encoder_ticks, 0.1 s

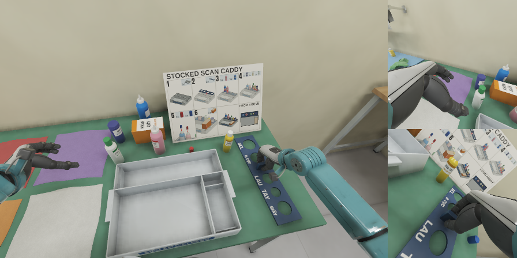R joints 12 32 -21 95 29 -54 7, 469 -267 25, 0 0 -100, 97 26 0, 6, tips 15 35 124, 19 56 125, 4 56 125. L joints -32 59 14 142 12 -64 114, 386 363 222, 53 -37 -77, -57 -82 0, 79, tips 15 1 125, 21 -94 126, 4 -94 125. Torso joints 413. Base. Head 0 49. Camera 115 0 647, 66 0 -75, 0 -100 0
2182,2414,1806,3127,2378,1431,2128,6,15,35,124,19,56,125,4,56,125,1681,2716,2209,3658,2183,1325,3343,79,15,1,125,21,-94,126,4,-94,125,413,0,0,2048,2048,2603

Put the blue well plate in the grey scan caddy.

2182,2414,1807,3128,2378,1430,2128,0,19,68,108,20,34,115,5,45,119,1681,2716,2210,3658,2183,1325,3343,80,16,1,124,21,-93,126,4,-94,125,413,0,0,2048,2046,2603
